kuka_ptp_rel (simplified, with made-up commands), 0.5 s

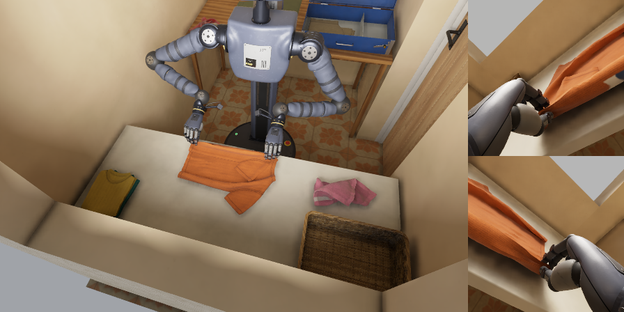R joints 30 67 -79 135 -27 -68 97, 434 -232 37, 46 0 -89, 89 -1 46, 0, tips 17 47 120, 21 61 126, 4 57 124, -13 54 122, -27 56 109. L joints 7 39 -53 132 -30 -73 67, 437 129 37, 46 -1 -89, -89 0 -46, 0, tips 16 -45 121, 20 -60 125, 4 -57 125, -12 -53 122, -28 -55 109. Torso joints 659. Base. Camera 1167 228 1110, -53 -20 -82, -27 96 -6

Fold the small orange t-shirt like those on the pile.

R: PTP_REL {A1 -2.14, A2 -0.32, A3 -0.85, A4 -0.61, A5 -5.38, A6 -0.58, A7 2.38}
L: PTP_REL {A1 -1.93, A2 0.32, A3 -0.71, A4 -0.50, A5 -4.35, A6 1.53, A7 2.15}
